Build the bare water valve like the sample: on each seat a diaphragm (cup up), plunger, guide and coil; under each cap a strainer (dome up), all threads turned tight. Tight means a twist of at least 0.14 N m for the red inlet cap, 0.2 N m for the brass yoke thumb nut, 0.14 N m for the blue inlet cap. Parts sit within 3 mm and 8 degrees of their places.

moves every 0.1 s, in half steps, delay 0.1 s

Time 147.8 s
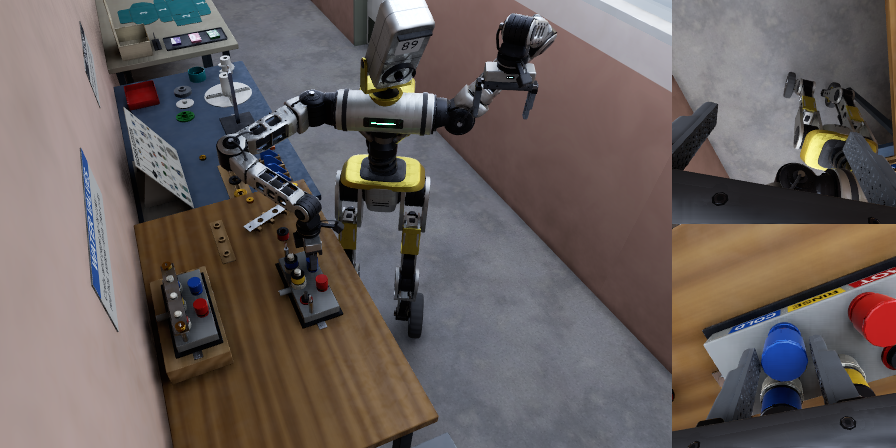C545 R473793505500600500542500409044e419724550 L596682523500600500401500515110e629658580

R500500500500394500500e503490496
R500500500500394500500
R500500500500394500500
R500500500500394500500
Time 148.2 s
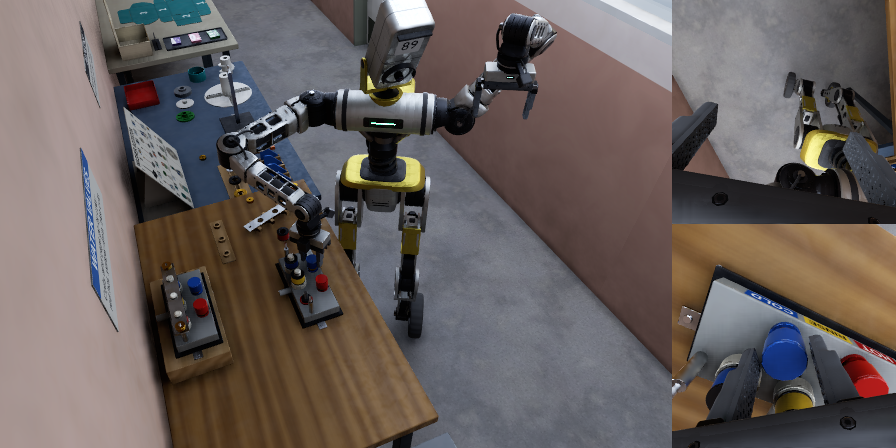C545 R473793505500600500595500469044e419723550 L596682523500600500401500515110e629658580

R500500500500394500500
R500500500500394500500e503492496
R500498500500392500500
R502498500500392498500
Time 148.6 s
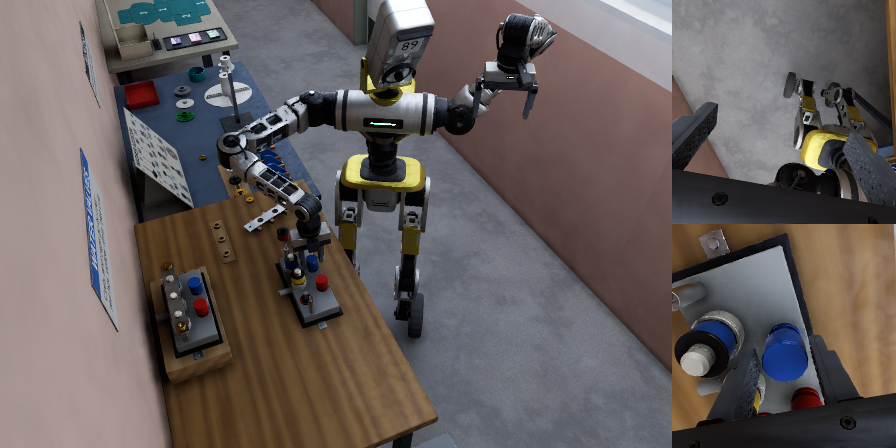C545 R473793505500600500588500548044e420722550 L596682523500600500401500515110e629658580

R500500500500394498500
R498500500500394500500
R500500500500394500500e500492500
R500500500500394500500
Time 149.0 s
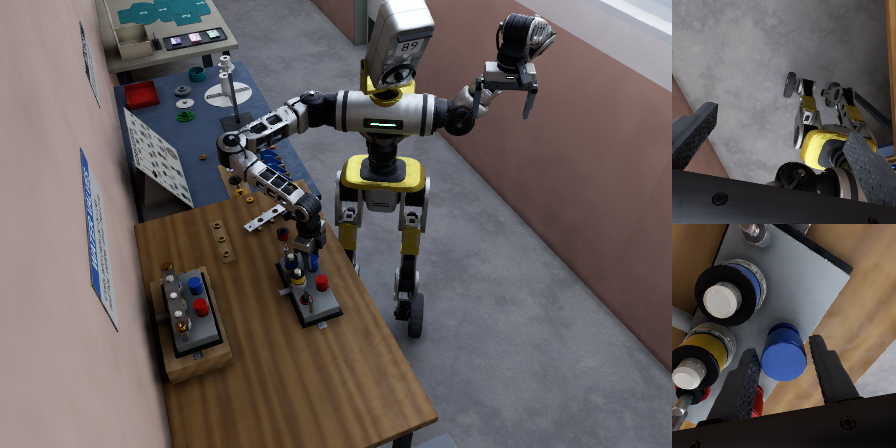C545 R473793505500600500525500597044e420721550 L596682523500600500401500515110e629658580

R500502500500394500500
R500502500500394500500
R500500500500394500500
R500498500500394500500e500490498
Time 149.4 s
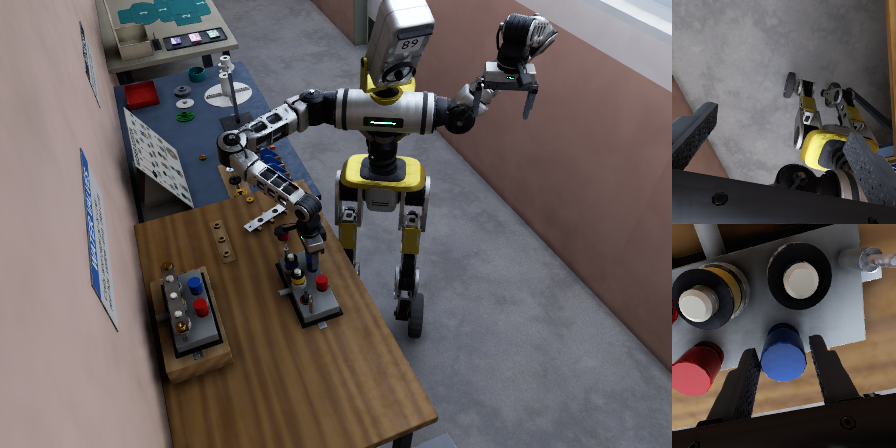C545 R473793505500600500447500585044e420721550 L596682523500600500401500515110e629657580

R500498500500394500500
R500498498500394500500
R500500500500394500500
R500502500500392500500
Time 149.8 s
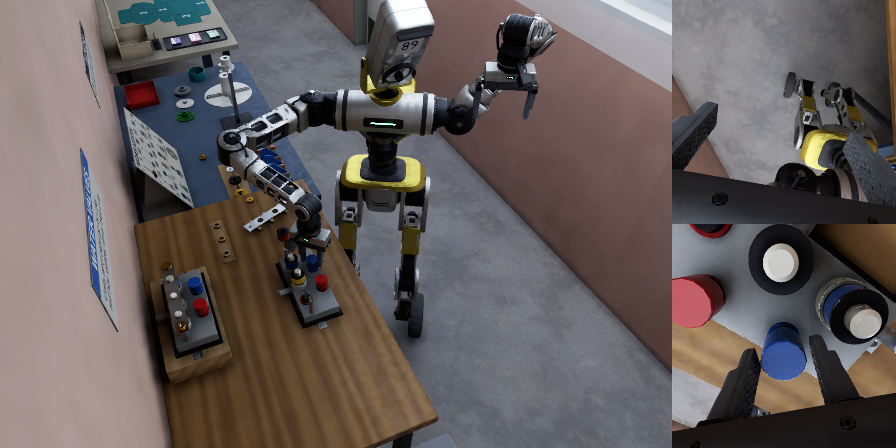C545 R473793505500600500402500519044e420720550 L596682523500600500401500515110e629658580

R500500500500400500500
R500500500500440500500
R500500500500480500500
hold
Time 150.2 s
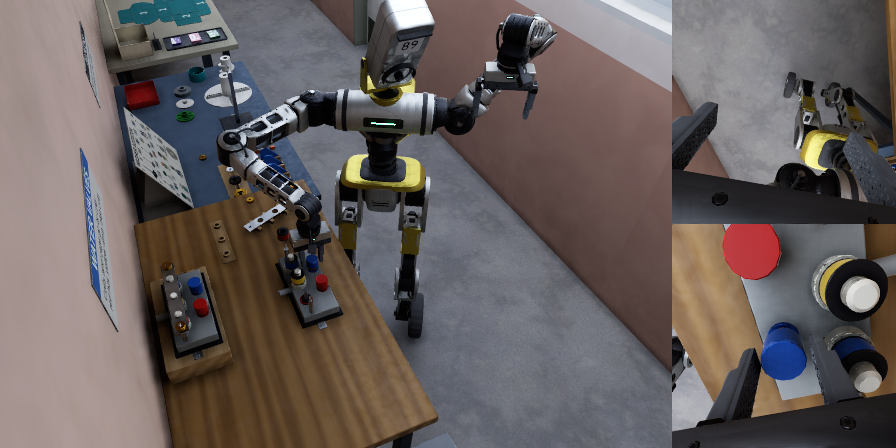C545 R473793505500600500407500462044e420720550 L596682523500600500401500515110e629658580

R500500500500500500485
hold
hold
hold
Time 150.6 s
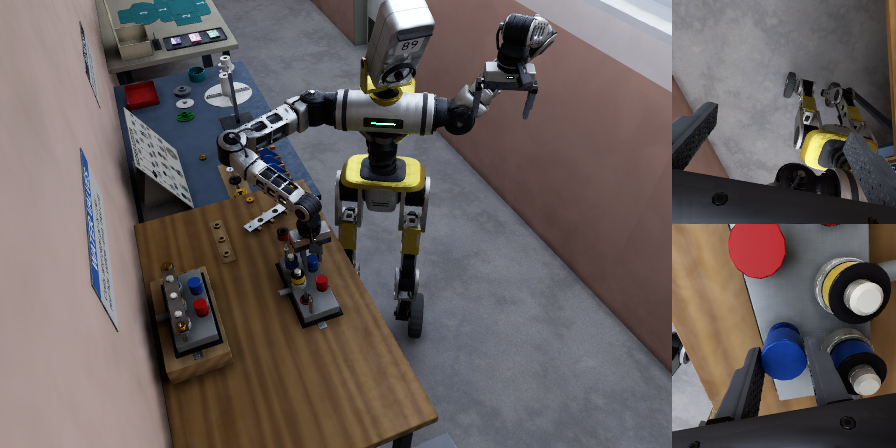C545 R473793505500600500408500462035e420720550 L596682523500600500401500515110e629658580

R500500500500508500500
R500500500500544500493e503494496
R500500500500580500504
R500500500500596500500
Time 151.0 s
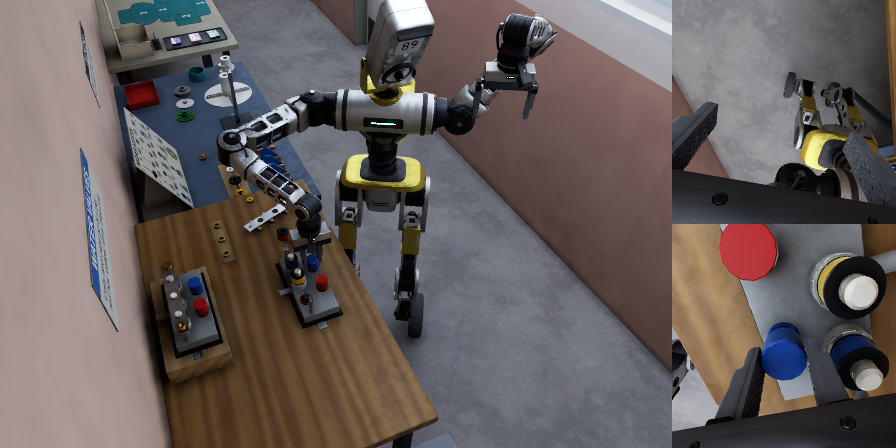C545 R473793505500600500400500493035e420719549 L596682523500600500401500515110e629658580

R500500500500600500500
R500500500500602500500
R500500500500602500500e498500502
R500500500500600500500
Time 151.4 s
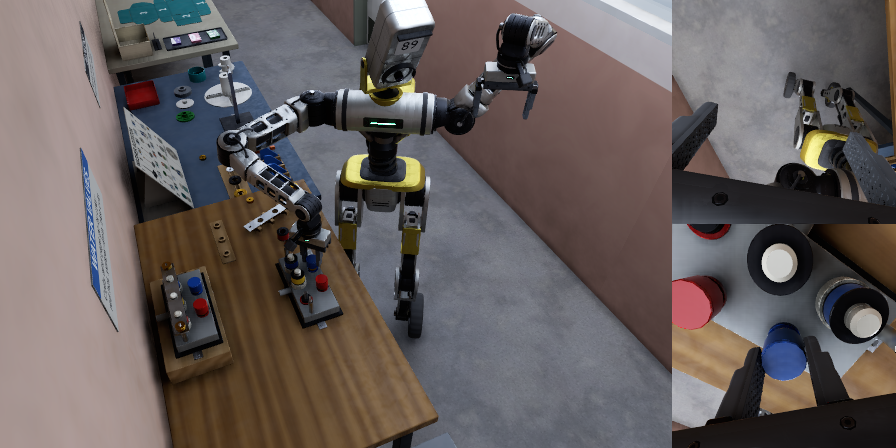C545 R473793505500600500418500557035e420720550 L596682523500600500401500515110e629658580

R500500500500600500500
R500500500500602500500
R500500500500602500500e498498502
R500500500500600500500
